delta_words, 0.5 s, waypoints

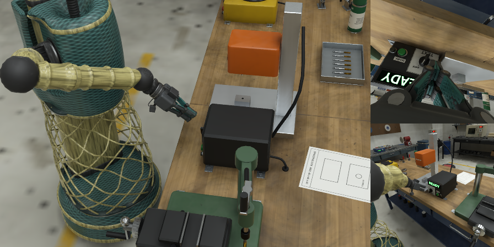R -54 1370 1529, 73 67 -15, 20 0 98, 0. Camera 1476, -4 68 73, 100 5 0

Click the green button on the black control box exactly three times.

R left 2 down 61 near 93 tipaway 0 open 1
